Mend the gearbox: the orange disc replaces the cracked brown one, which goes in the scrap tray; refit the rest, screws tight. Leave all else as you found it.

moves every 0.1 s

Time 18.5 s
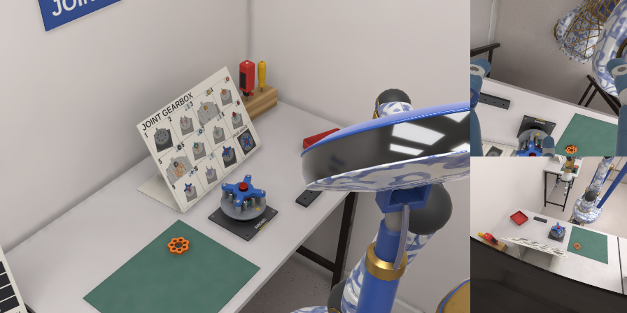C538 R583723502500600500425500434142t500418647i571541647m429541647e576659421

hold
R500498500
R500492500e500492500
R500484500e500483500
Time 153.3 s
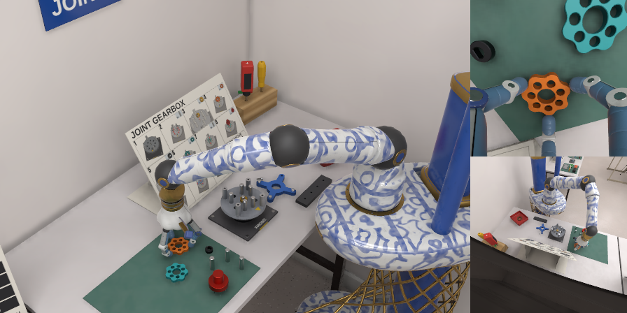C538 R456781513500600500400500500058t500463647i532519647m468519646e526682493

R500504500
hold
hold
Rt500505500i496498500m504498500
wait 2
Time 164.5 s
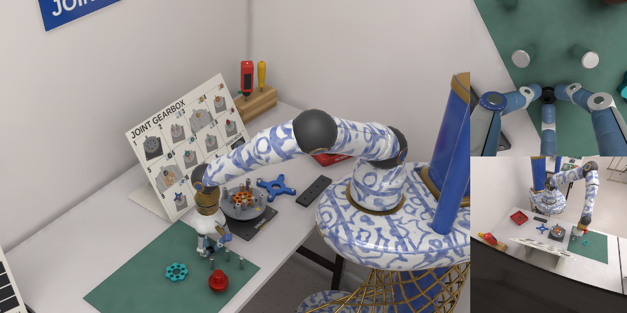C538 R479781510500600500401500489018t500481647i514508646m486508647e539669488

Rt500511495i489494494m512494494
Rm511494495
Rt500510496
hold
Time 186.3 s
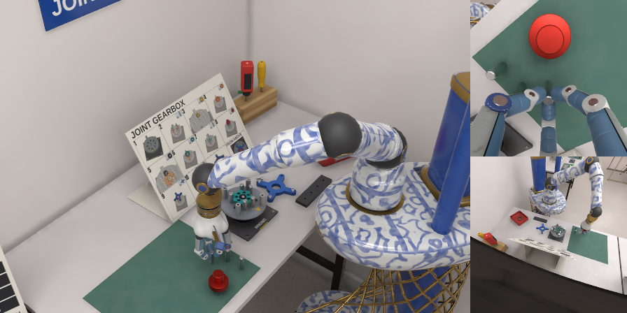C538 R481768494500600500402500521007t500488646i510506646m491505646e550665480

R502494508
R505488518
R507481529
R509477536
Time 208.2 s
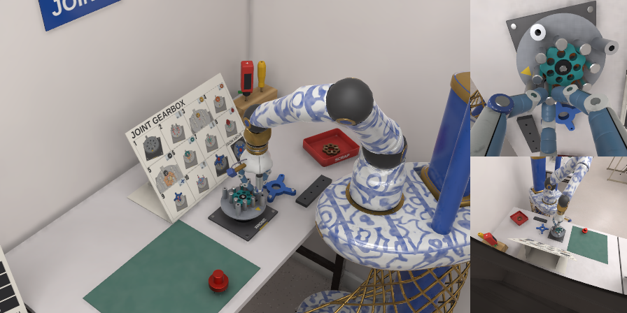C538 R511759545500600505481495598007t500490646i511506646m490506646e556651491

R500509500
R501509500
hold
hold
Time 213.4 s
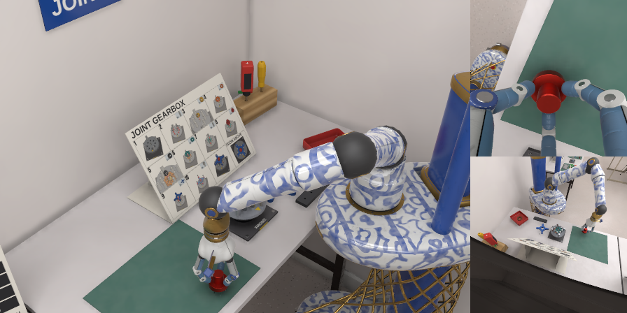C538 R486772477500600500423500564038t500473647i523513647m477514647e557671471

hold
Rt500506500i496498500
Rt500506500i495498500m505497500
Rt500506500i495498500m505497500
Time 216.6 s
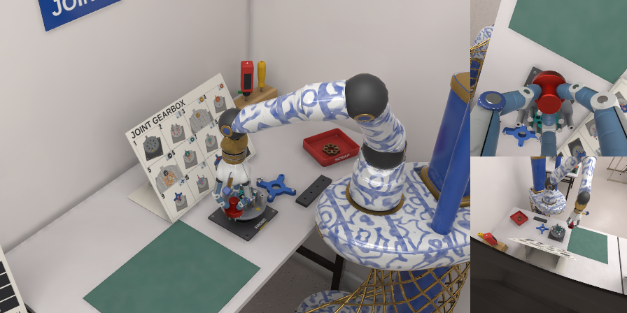C538 R496747519499600499423500564022t500481647i517510646m484510646e563647491

R513494554e492490522
R512502551e489494520
R511508543e487498517
R506514526
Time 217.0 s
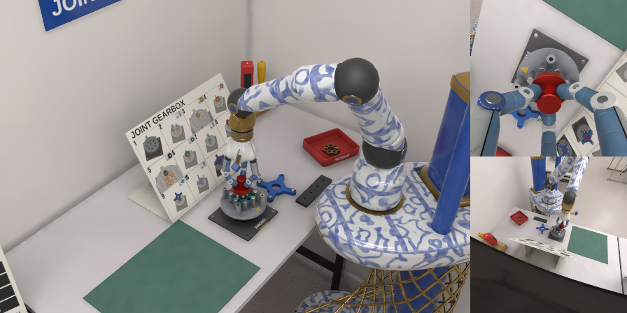C538 R501747542500600499423500564022t500481647i517510646m484510646e559644500

R502516511
R500511502
Ri484490491m515489491
hold
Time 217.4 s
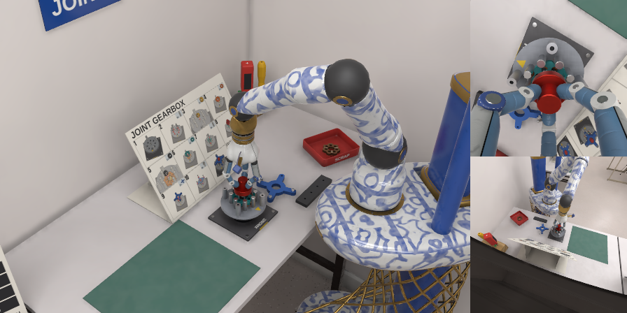C538 R502751545500600500423500564022t500481647i517510646m484510646e555646501

hold
R500502499501500500500
R500505499
R500507500
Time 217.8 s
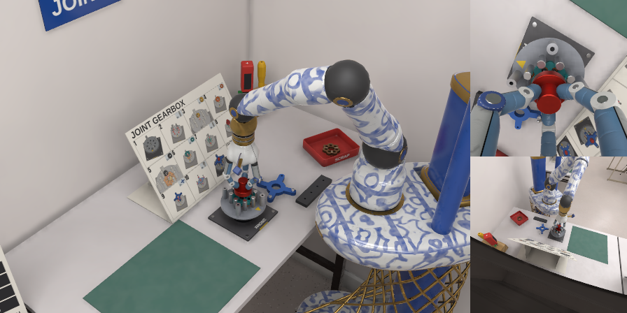C538 R502752544500600500423500564022t500481647i517510646m484509646e555646500

R501506501
R502504502
R502503502
R501504501
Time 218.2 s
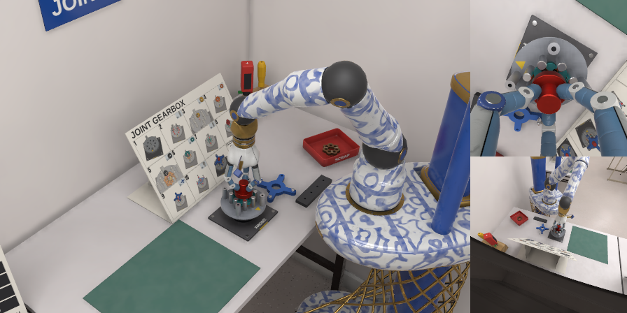C538 R502754545500600500423500564022t500481647i517510646m484509646e554647501

R500505500
R500506500
R500506500
hold
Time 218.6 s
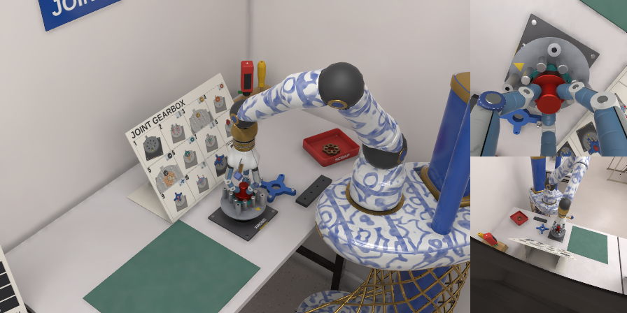C538 R502757545500600501423500564022t500481647i517510646m484509646e552648501

R500501500
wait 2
Rt500510496i488492494m512492494
Rt500503499i496497498m504497498
Rt500499500i501500500m499500500
Rt500499500i501501500m499501500
Rt500498500i501501500m499501500
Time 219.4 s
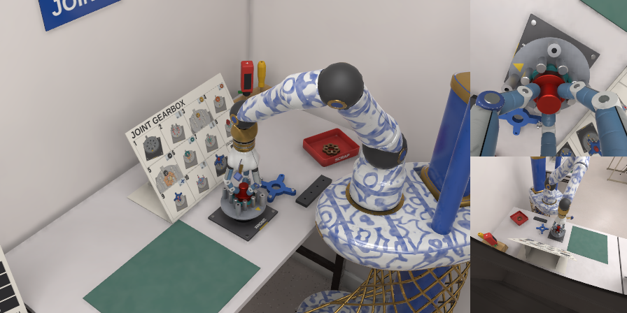C538 R502757545500600500423500564027t500479647i518511647m482511647e552648501

Rt500498500i502501500m498501500
Rt500494500i505503500m495502500
Ri505503500m495503500
Ri504502500m496502500
hold
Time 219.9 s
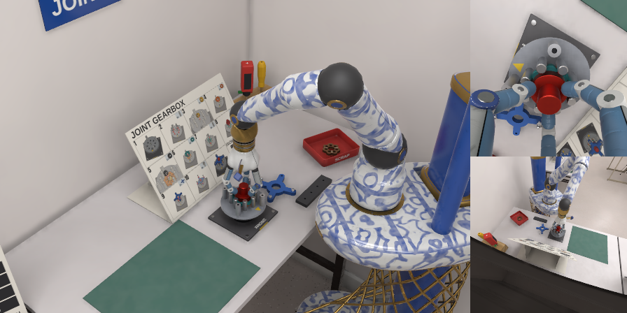C538 R502757545500600501423500564036t500474647i522513646m478513647e552648501

hold
hold
R500490500
R500480501500499500500
R505474507500494500500
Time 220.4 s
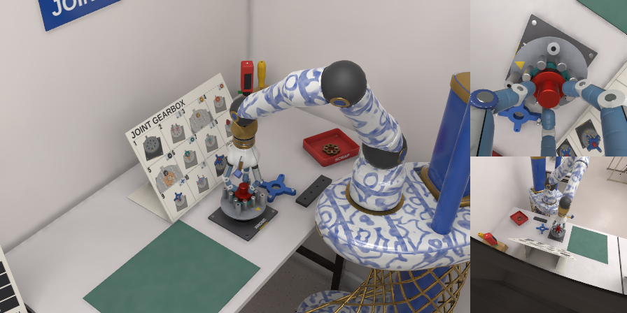C538 R502753545500600500423500564038t500473647i524514647m476513647e555646501

R511476515500489499500t500498500i502501500m498501500e515486512
R520489528500486499500t500492500i506504500m494504500e510487519
R527504538500485500500t500487500i511506500m489507500e502489525
R530515542500484500500t500483500i515508500m485509500e496493529
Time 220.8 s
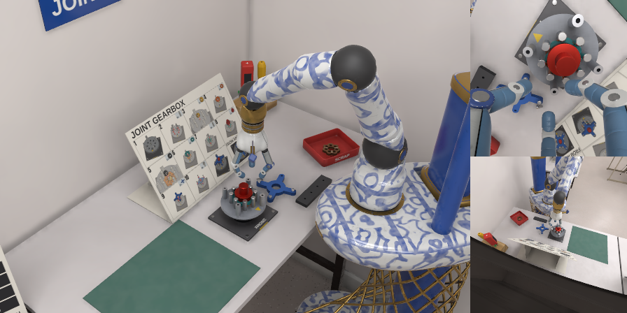C538 R510749555500600500413500549050t500466647i528517647m472516647e559640509

R530521541500484499500t500487500i512507500
R528529537500484499500
R525534534501485499500m496502500
R522538530501486500500i502501500
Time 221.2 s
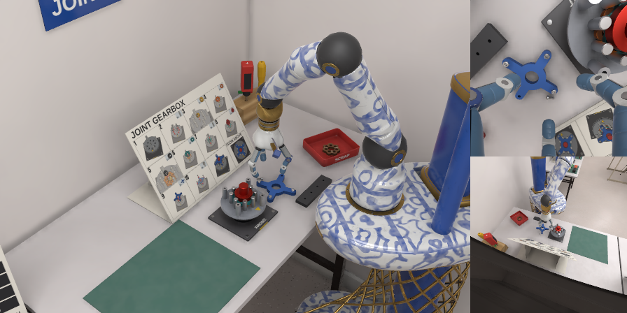C538 R521760571500600500404500528076t500454647i540523647m460523647e552641522

R518538524500487500500
R513533516500490500500
R506525508500493500500
R502513502
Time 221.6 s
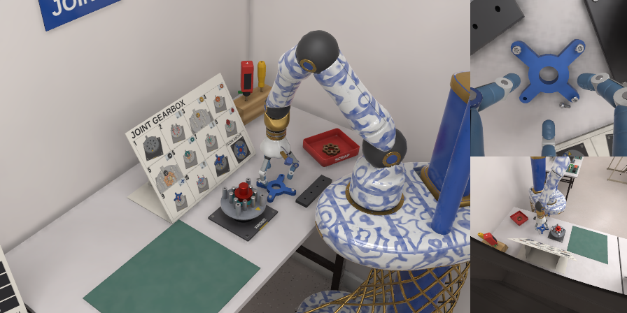C538 R527774578500600500401500513078t500454647i541523647m459523647e543645534

hold
hold
hold
R499505499501499500500
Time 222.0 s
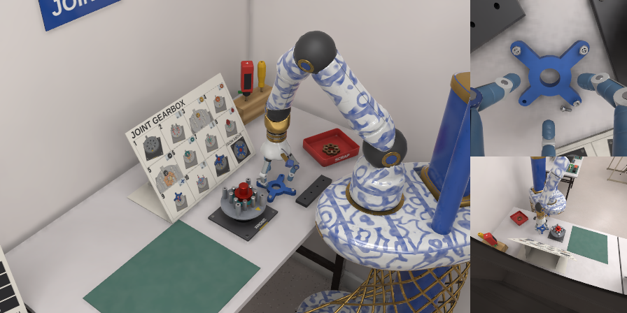C538 R527775579500600500401500512078t500454647i541523647m459523647e543646535

R499511499e492506502
R499514499e490508505
R500514500500500501500e491507507
R500512500e493506508
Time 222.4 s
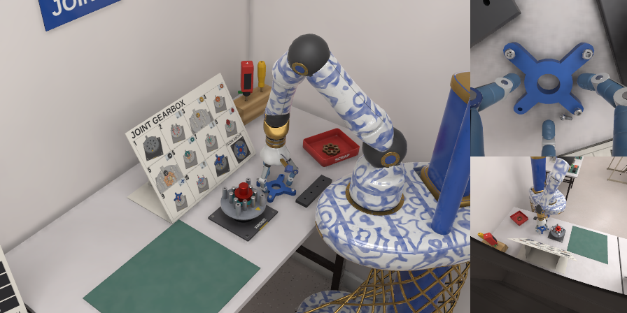C538 R526780578500600501401500511078t500454647i541523647m459523647e539649536

R500509500
hold
R500502499t500503499i497499500m502499500
Rt500506499i496498500m505498500
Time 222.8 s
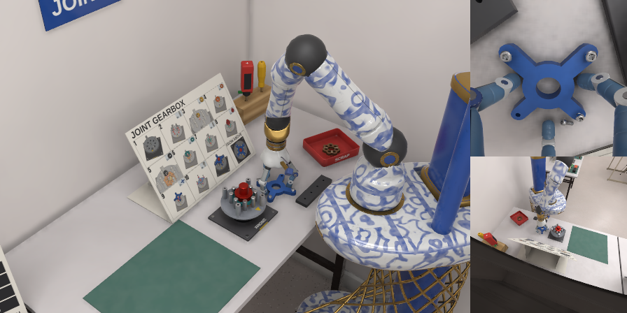C538 R526782578499600501401499511077t500454647i541523646m459523647e538650538

hold
Rt500505500i496498500m505498500
Rt500505500i496498500m505498500
hold
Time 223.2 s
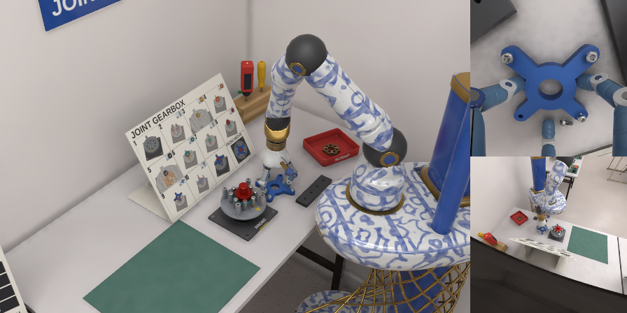C538 R526782578499600501401499511071t500460646i539522646m461522647e538650538

Rt500505500i496498500
Rt500499500i500500501m504498500
Rm504497500
Rm504497500
Rm504497500
Rm505497500
R501502500500500499500
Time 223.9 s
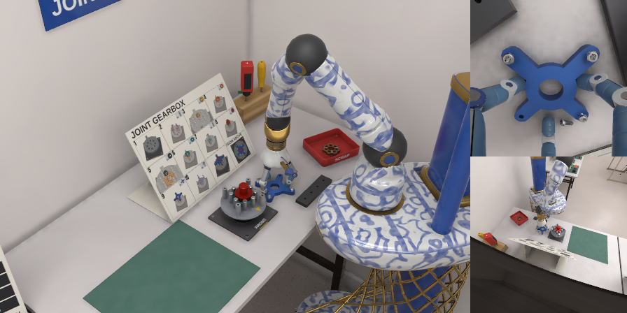C538 R526782578499600501401499511067t500460647i539522647m466519647e538650538

Rm505498500
Rm505497500
hold
Rm505497500
Rm505497500
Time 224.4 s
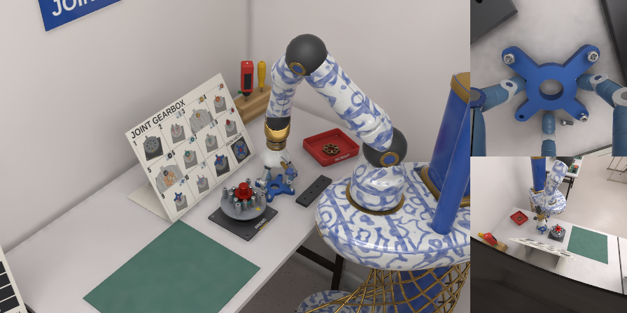C538 R526782578499600500401499511064t500460646i539523647m470517647e538650538

hold
Rm505497500
Rm505497500
hold
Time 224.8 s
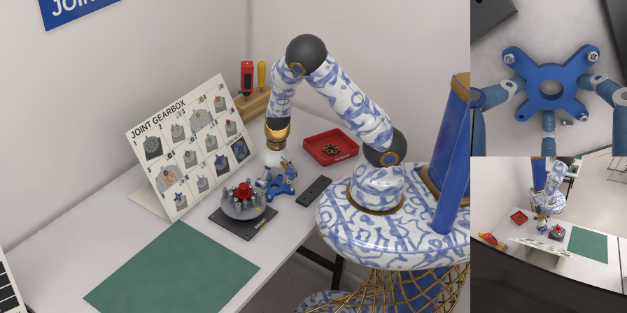C538 R526782578499600500401499511061t500460646i539523647m474515647e538650538

Rm505497500
Rm505497500
hold
Rm505497500
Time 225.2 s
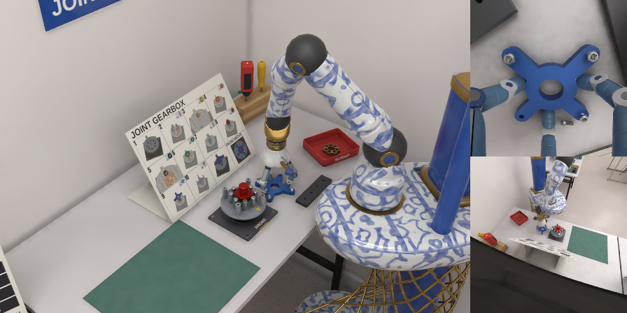C538 R526782578499600500401499511057t500460646i539523647m479512647e538650538

Rm505497500
hold
Rm502499500
Rt500505499i493496499m506496497
Rt500510498i486492497m512493494
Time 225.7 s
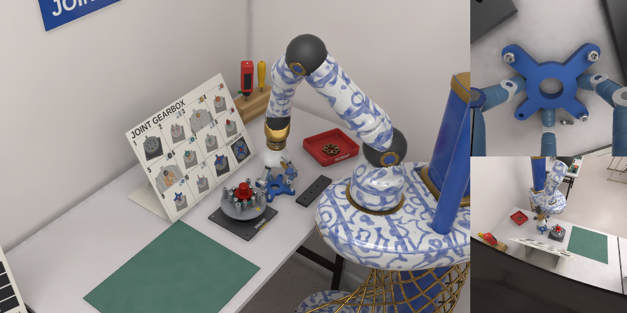C538 R526782578499600500401499511055t500461646i539523647m481511647e538650538

Rt500514496i481489495m517491491
Rm515492492
Rt500512497i483489496
hold
Rm514493493
hold
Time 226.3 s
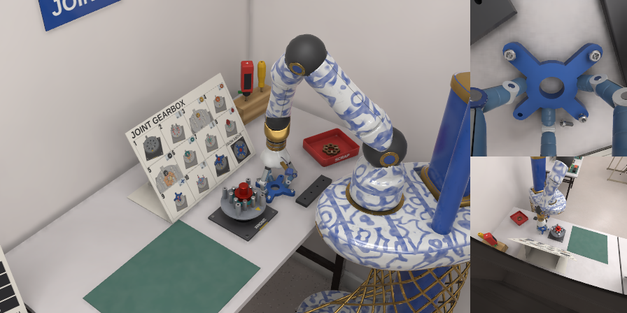C538 R526782578499600500401499511050t500464646i538522646m484509645e538650538

hold
R500497501
R500492501
R500488500
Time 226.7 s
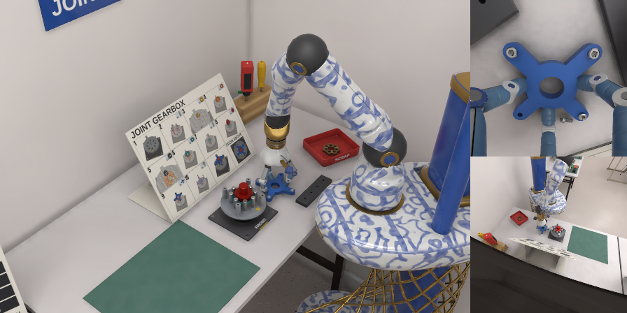C538 R526780578499600500401499511050t500463646i538522646m484509645e539649537

R500486499
R500490500
hold
Ri483488496m514494493
hold
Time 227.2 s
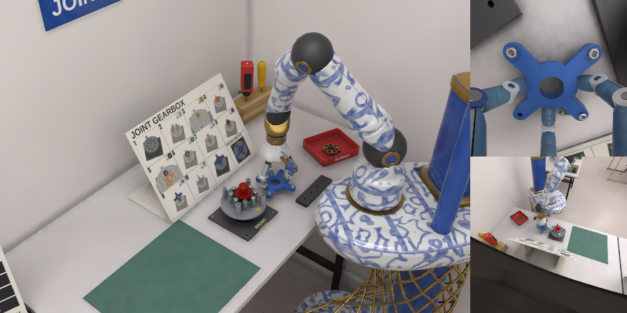C538 R526777578500600501401500511050t500463646i538522646m484509645e541647535

R500498500
R499489498
R497478496500499500500
R495465494500498500500
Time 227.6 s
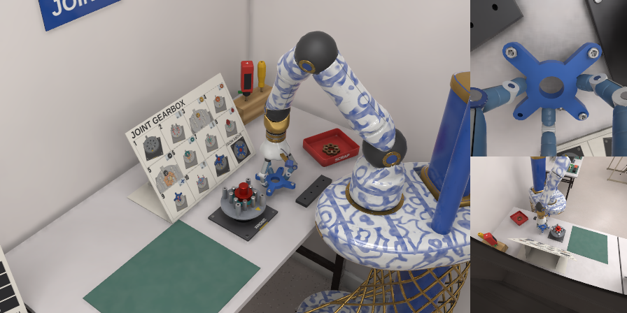C538 R526773577500600500401500511050t500463646i538522646m484509645e544645532

R492456492499497500500
R487453487499497499500m513495494e533483479
R482456481499497499500e530487480
R475466473500497499500
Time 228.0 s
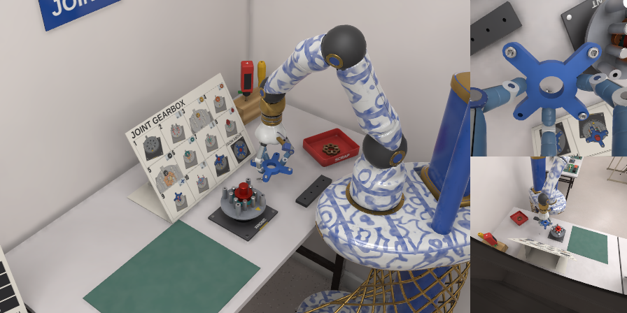C538 R521754572500600500400500507050t500463646i538522646m484509645e558637524

R470474467499497499500
R467482462499497499500
R466488461499497500500
R469497464499496500500
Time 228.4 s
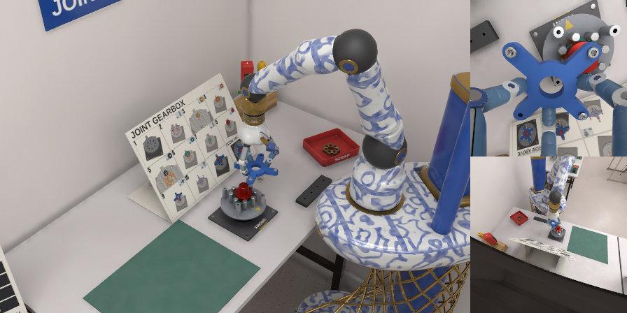C538 R508746557501600499400501502050t500463646i538522646m484509645e561637517

R474504470
R484512482499498500500e485510488
R494515494
R499511500
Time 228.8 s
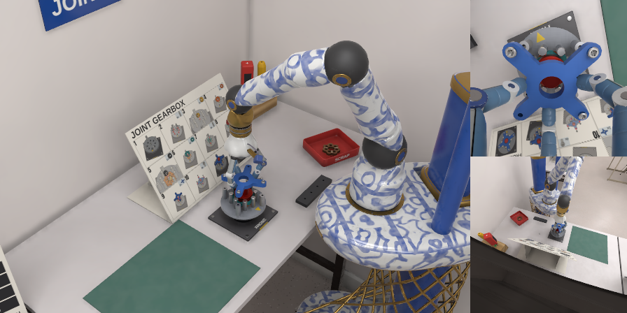C538 R501750549502600499400502499050t500463646i538522646m484509645e555641512

hold
R501500500
hold
hold
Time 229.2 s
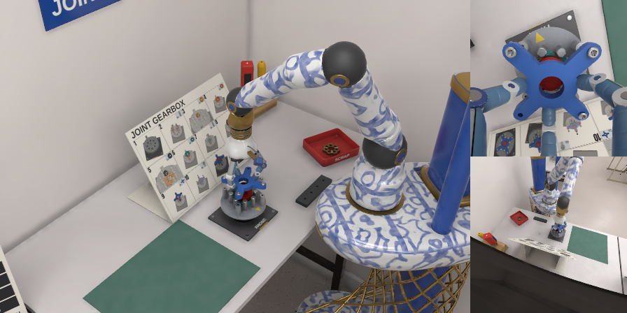C538 R501751549501600499400501499050t500463646i538522646m484509645e555641512

R500503500499501501500
R500506500
R500508501
R500508501
